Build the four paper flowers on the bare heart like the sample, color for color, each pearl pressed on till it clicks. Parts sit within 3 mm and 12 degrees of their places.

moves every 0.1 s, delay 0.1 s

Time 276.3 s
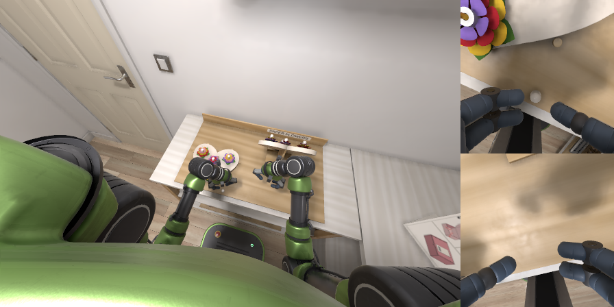C559 R545674314500600500590500457042t500470630i512529631m488529631e559655229 L493689311500600500599500510026t500522630i512479631m488479631e441651232

hold
hold
hold
R500500499
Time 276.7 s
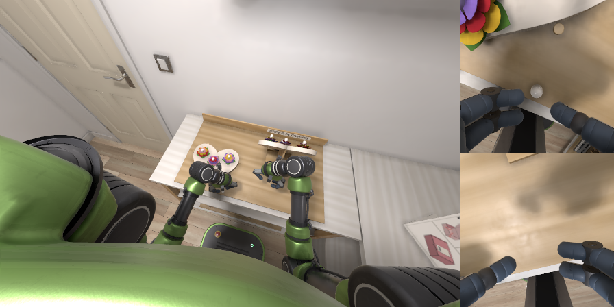C559 R545674314500600500590500457042t500470630i512529631m488529631e559655228 L493690310500600500600500509026t500522630i512479631m488479631e441651231

L500502499500503500500
L500506499500509500500
L500513499500511500500
L500521499
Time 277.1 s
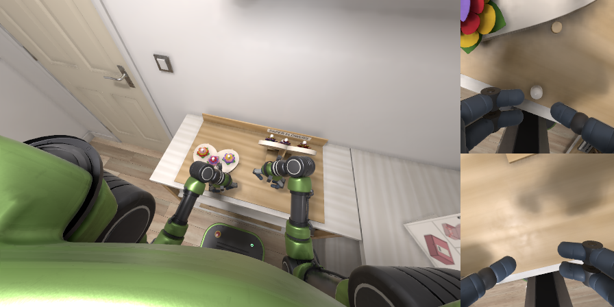C559 R545674314500600500590500457042t500470630i512529631m488529631e559655229 L493692310500600500600500503026t500522630i512479631m488479631e441651232

L499524499
L499519499
L500512499
hold
